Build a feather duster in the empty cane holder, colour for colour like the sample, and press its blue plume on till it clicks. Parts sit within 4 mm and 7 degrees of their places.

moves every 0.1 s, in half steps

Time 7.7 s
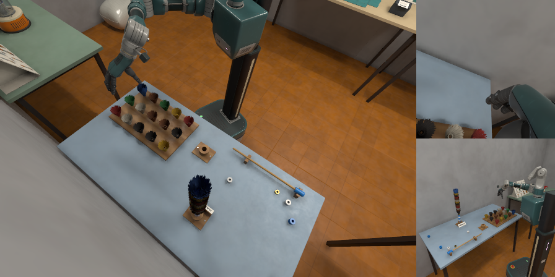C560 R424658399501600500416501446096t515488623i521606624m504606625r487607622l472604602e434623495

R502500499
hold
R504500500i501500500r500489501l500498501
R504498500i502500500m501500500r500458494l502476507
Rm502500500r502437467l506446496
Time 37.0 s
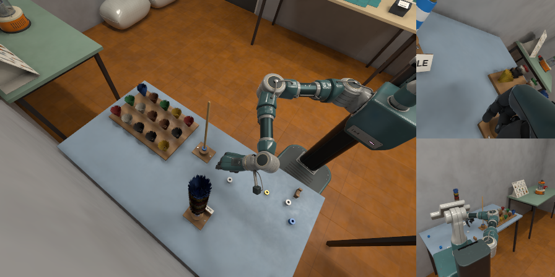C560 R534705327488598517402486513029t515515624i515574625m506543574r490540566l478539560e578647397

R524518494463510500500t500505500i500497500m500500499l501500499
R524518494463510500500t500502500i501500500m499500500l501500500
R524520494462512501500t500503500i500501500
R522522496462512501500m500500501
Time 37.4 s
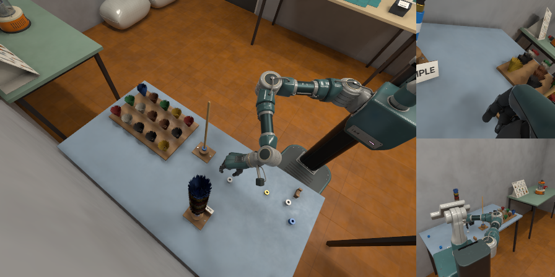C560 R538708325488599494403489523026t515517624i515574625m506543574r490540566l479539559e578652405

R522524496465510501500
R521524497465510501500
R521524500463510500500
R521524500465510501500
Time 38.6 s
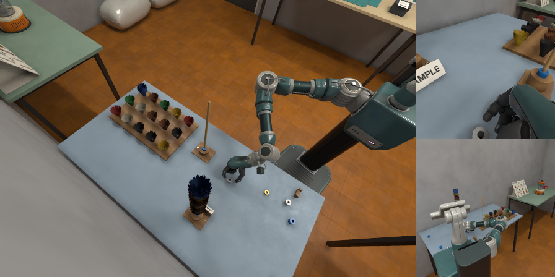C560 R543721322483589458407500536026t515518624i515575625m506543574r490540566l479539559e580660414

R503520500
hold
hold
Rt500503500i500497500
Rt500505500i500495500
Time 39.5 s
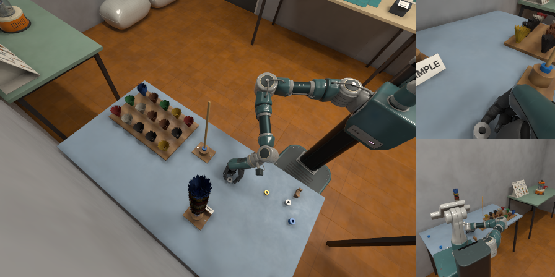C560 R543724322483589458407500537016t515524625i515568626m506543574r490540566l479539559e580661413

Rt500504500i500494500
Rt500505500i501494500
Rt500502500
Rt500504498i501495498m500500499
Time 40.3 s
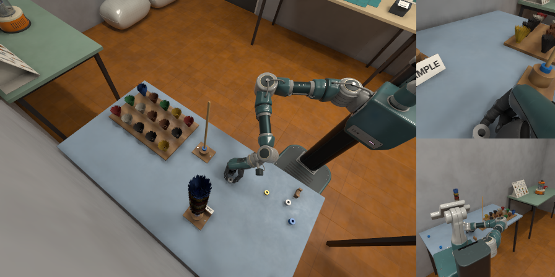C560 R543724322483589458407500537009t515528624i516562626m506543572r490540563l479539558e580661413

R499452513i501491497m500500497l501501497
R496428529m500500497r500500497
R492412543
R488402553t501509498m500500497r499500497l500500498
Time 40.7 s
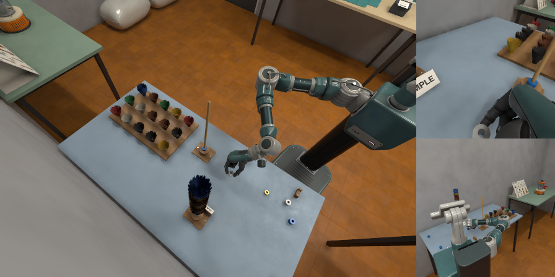C560 R542712326483589458407500537010t515528624i515562625m506544568r491540560l480540554e581656420

R487400558
R486400559i501492498m500500497r500501498l500501498
R483402559
R483402559
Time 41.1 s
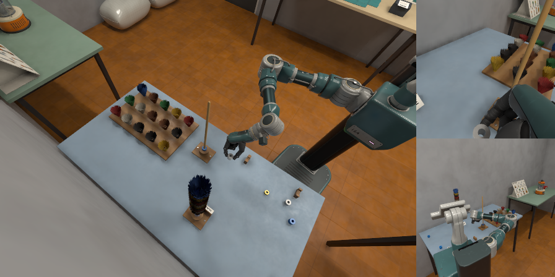C560 R538689340483589457407500537010t515529624i515562625m507544564r491541557l479540552e585650433

R481400558m500501498r499501499l500501499
R480400557
R478400555
R477400554r500502499
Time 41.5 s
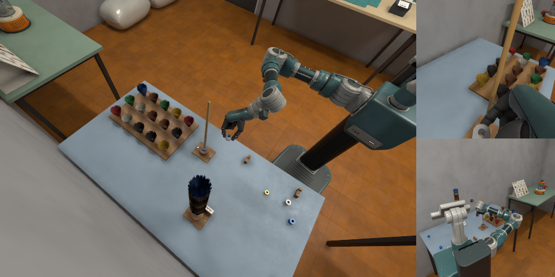C560 R533669352484589458407500537010t515529624i515562626m507545563r490541556l478541551e589646440

R475398553
R472398550
R471398546e500476494
R466398539e496468486
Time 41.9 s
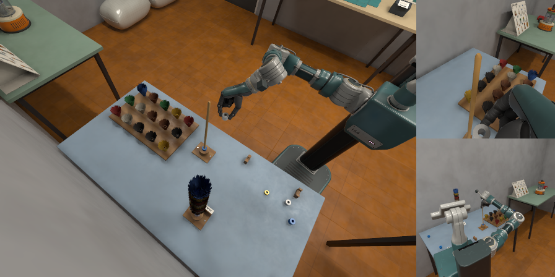C560 R527647362484589457407501536010t515529624i515562626m507545562r490543556l478541551e590643441

R463396534502502501500
R459400520
R457408507
R461430493
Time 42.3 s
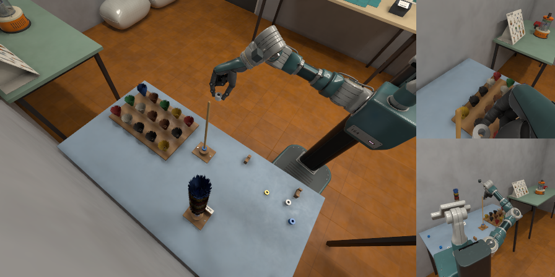C560 R519629367484589458407500537010t515529624i515562626m507545562r490543556l478541551e587634433

R471452485
R485476490
hold
R502498501
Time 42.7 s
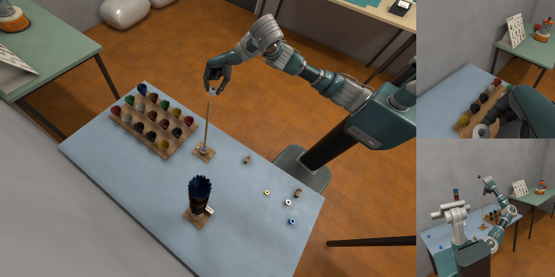C560 R513621365484589458407500537010t515529624i515562626m507545562r490543556l478541551e585630427

R503498500
R502500494
R499502480
R495504466
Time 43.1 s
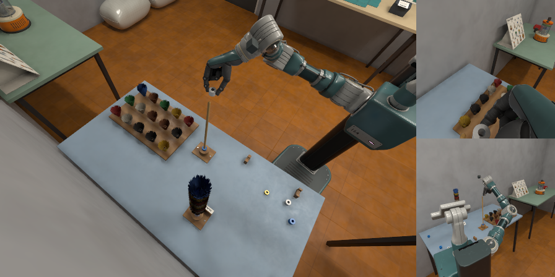C560 R513621364483589458407500537010t515529624i515562626m507545562r490543556l478541551e585630426

R495506464
R497506473
R499504486
R500504497
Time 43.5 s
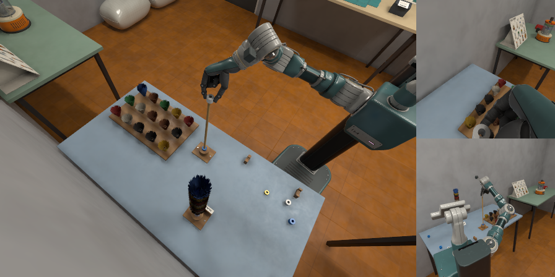C560 R511622358483589458407500537010t515529624i515562626m507545562r490543556l478541551e584630422

R500506500
R500508500
R503508500t502509498
R504508501
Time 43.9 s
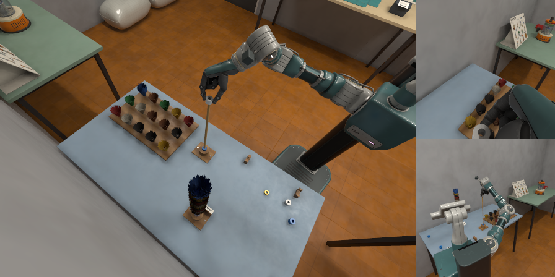C560 R511624358483589458407500537010t515529624i515562626m507545562r490543556l478541551e584630423

R504504501
hold
hold
R504526498
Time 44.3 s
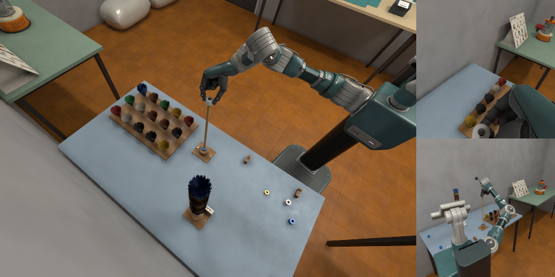C560 R511625358483589458407500537010t516529624i515562626m507545562r490543556l478541551e584631423

R503556500
R502586501
R503602500
R503612500
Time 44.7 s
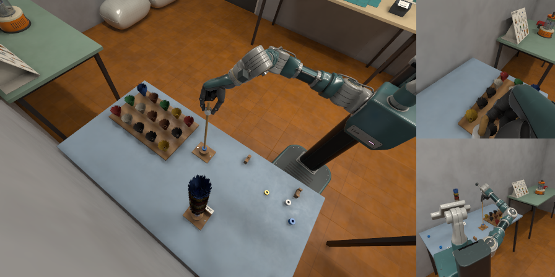C560 R511638358483589458407500537010t516529624i515562626m507545562r490543556l478541551e585638430

R503616500
R503616500
R503616500
R503614500
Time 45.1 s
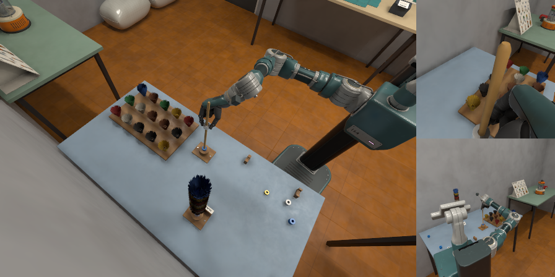C560 R511666358483589458407500537010t516529624i515562626m507545562r490543556l478541551e587647436

R503616500e510522519
R504614498e507518514
R503614500e503518508
R503612500
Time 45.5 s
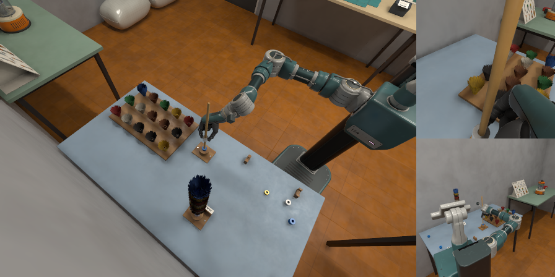C560 R511691358483589458407500537010t516529624i515562626m507545562r490543556l478541551e588651439

R503604500
R504580498
R503554500t500506498i501493498
R503526500t500502500i500498500
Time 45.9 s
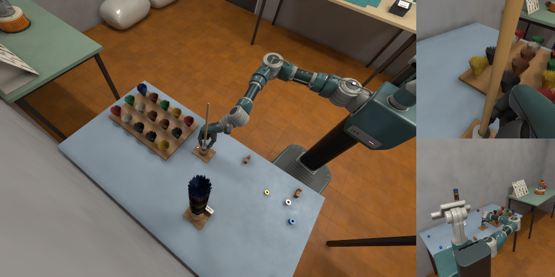C560 R511709358483589458407500537010t516529624i515562626m507545562r490543556l478541551e588655439

Rt500499500i500501500
Rt501499500i500501500
Rt501498500i500502500
Rt501498500i500502500
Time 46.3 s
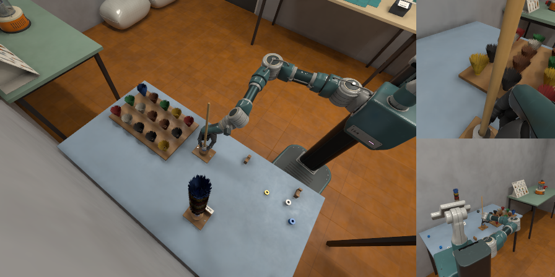C560 R511710358483589458407500537013t516527624i515564626m507545562r490543556l478541551e588655438

Rt500495500i500506500m500500502r500499501l500499501
Rt499495500i500507500r500499502l501498503
Rm500498507r500498506l500498505
Rm500498508r500499504
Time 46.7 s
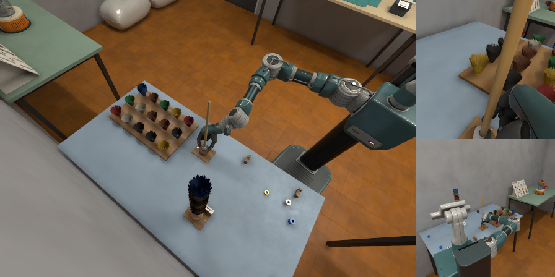C560 R511710358483589458407500537021t516522624i515572626m507544566r490541559l479539554e588655438

Rm500499507
Rm500501504r500498503l501500502
Rm500500502r500498503
Rm500501502r500499503
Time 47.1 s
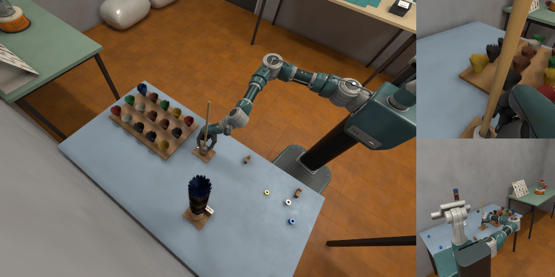C560 R511710358483589458407500537022t515521624i515572626m507543573r490539563l479539557e588655438

Rl500500502
Rr500501501
Rr500501501
R503496503t500498500i500502500r500501501
R510490519500498500500t500497500i500503500
R522482535
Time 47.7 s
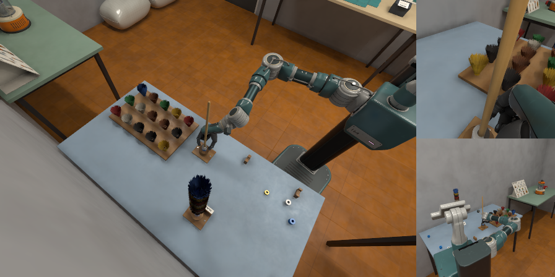C560 R512709360483589458407500537024t515520624i515574626m507544574r490540566l479539559e589655440

R552476535500496500500
R582472518500492500500
R599476490500490500500
R602482464500490500500
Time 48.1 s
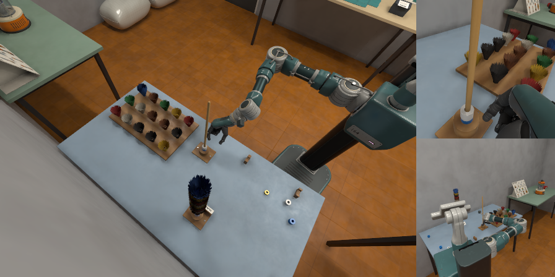C560 R523705364484589457406500534026t515518624i515575626m507544574r490540566l479539559e595653450

R603490446500488500500
R599494438498488499500
R596496432500488497500
R594498428501490498500
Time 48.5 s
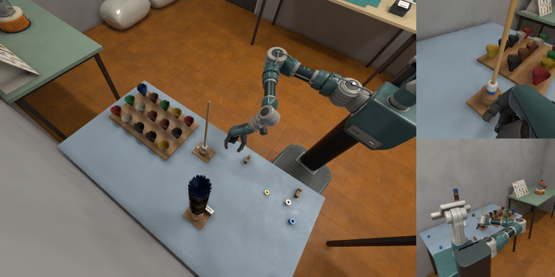C560 R546703351489589456403500525026t515518624i515575626m507544574r490540566l479539559e593653447

R593500427500490500500e468502448
R591502426500490500500
R587504424500488500500
R585508420498488499500
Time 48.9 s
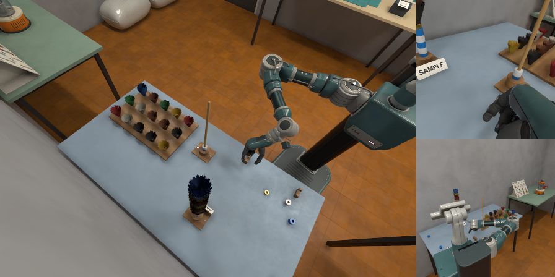C560 R563703337491589456402500519026t515518624i515575626m507544574r490540566l479539559e586655434

R584508419498490499500
R582508418500490500500
R581510416500488500500e478512394
R578514417500488500500e485512392
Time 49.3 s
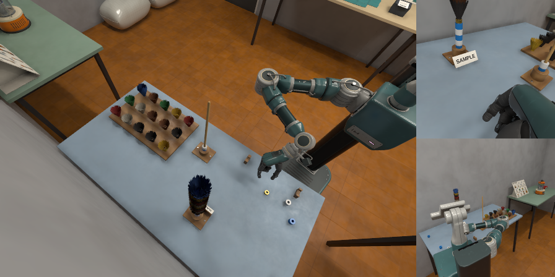C560 R580705320495589455401500511026t515518624i515575626m507544574r490540566l479539559e579658413

R575516414500490500500e491514391
R573518413500490500500
R572518411500490500500
R569522412500490500500
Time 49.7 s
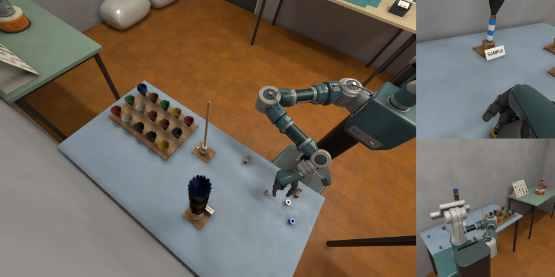C560 R597709299499589455400500503026t515518624i515575626m507544574r490540566l479539559e579662389

R565524410500490500500
R559524414500490500500
R547522427500490500500
R533518447
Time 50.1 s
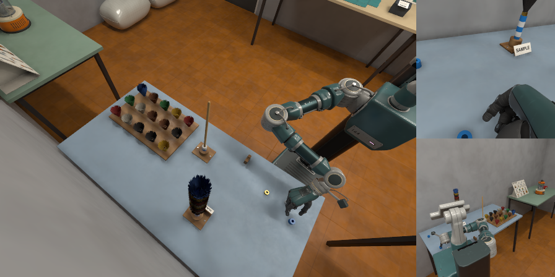C560 R609714281502589455400500496026t515518624i515575626m507544574r490540566l479539559e584666370

R518510470497496500500
hold
R502500501500500500500
hold
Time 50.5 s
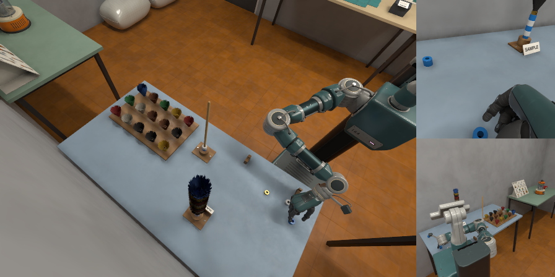C560 R611716278503589455400500494026t515518624i515575626m507544574r490540566l479539559e586667367

hold
R493512496
R487528494
R488540495
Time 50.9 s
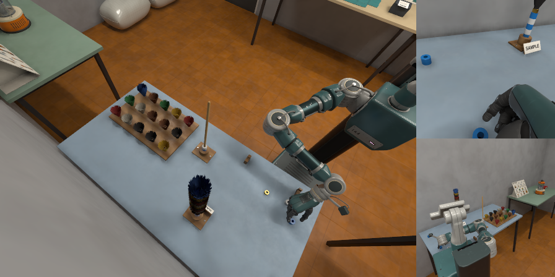C560 R609719277503589455400500494026t515518624i515575626m507544574r490540566l479539559e586668367

R497538497
R502524501
R502508501
hold
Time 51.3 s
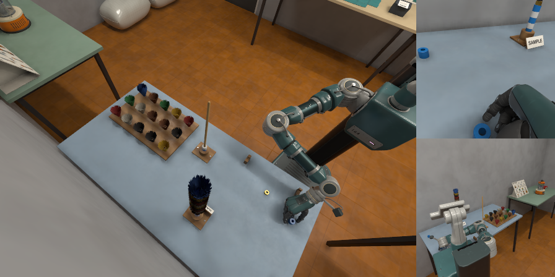C560 R608724277503589455400500494026t515518624i515575626m507544574r490540566l479539559e586671367

Rt500504500i500495500
Rt500506500i500493500
Ri500493500
Rt500505500i500493499
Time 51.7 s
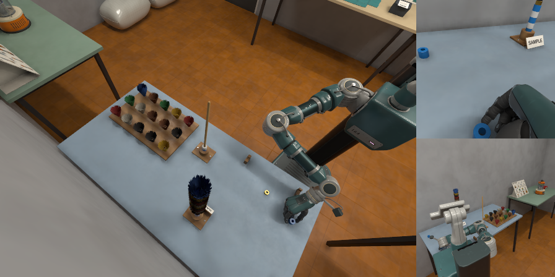C560 R608724277503589455400500494018t515523624i515569626m507544574r490540566l479539559e586671367

Rt499504500i500493500
Rt499504500i500494500
Rt499505500i500494500
Rt500502500i500497500
Rt500505499i501494498m500500499
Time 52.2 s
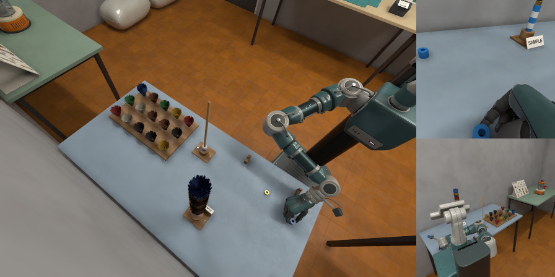C560 R608724277503589455400500494011t515527625i515562626m507544574r490540566l479539559e586670367

Rt501509497i502490496m500500497r500500497l500500498
R500498500l501500497
R492482506t501511497i502491497m500500497r500500497
R481464515499502502500t501508499i501494499m500500497r500500497l501501498
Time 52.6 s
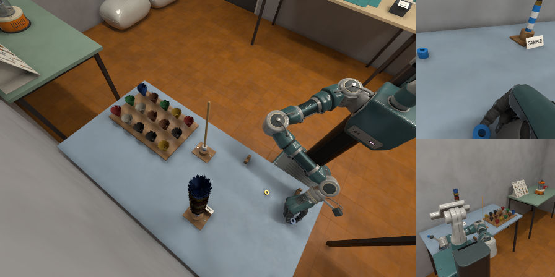C560 R608724277503589455400500494010t515527624i516561625m507544572r490540563l479539557e586670368

R463446537499506502500t500505499i500495499m500500497l500500498
R447436552500508500500t500505499m500500497r500501498l500501498
R439430564500508500500
R438430568500508500500t501506499
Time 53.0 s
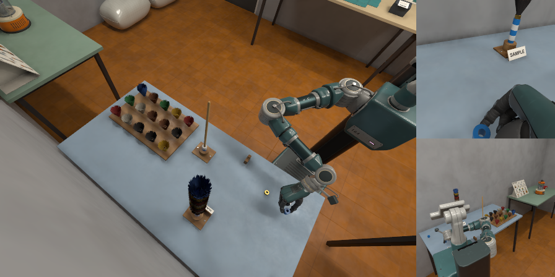C560 R597711287500589454400500499011t515527624i515561626m507544568r491541560l479540554e581662380

R441430571500508500500
R443432572500508500500
R444432573502508501500
R444432573502510501500
